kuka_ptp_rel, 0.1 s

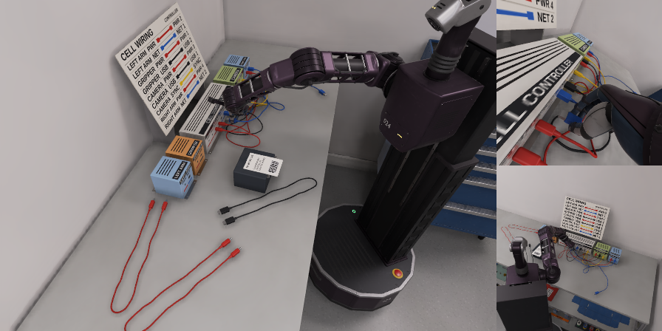R joints 109 -5 146 70 -4 54 -56, 526 -380 54, 13 -12 -98, -63 -77 1, 10, tips 12 27 105, 20 49 106, 5 51 105, -8 35 47, -18 35 43. Torso joints 634. Base. Camera 795 551 831, -23 -64 -73, -94 34 0

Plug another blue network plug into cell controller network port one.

PTP_REL {A1 -0.69, A2 0.70, A3 -0.16, A4 -1.92, A5 0.32, A6 1.32, A7 0.38}
GRIP(0.0)
